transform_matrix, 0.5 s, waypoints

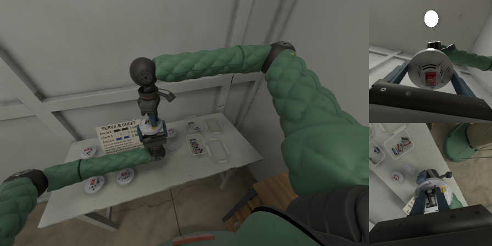R 564 -19 401, 0 0 -100, -94 34 0, 26. L 569 0 376, 0 -1 100, 0 -100 -1, 99. Base. Head -17 42. Camera 145 -24 759, 70 -22 -68, -29 -96 0
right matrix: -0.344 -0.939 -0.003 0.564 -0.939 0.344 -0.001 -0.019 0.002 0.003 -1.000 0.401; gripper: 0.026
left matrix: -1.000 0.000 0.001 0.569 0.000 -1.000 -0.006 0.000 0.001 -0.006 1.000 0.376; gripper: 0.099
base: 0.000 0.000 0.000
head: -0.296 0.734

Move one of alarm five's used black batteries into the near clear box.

right matrix: -0.344 -0.939 -0.003 0.563 -0.939 0.344 0.000 -0.019 0.001 0.002 -1.000 0.401; gripper: 0.000
left matrix: -1.000 0.000 0.001 0.568 0.000 -1.000 -0.007 -0.001 0.001 -0.007 1.000 0.378; gripper: 0.089
head: -0.294 0.733
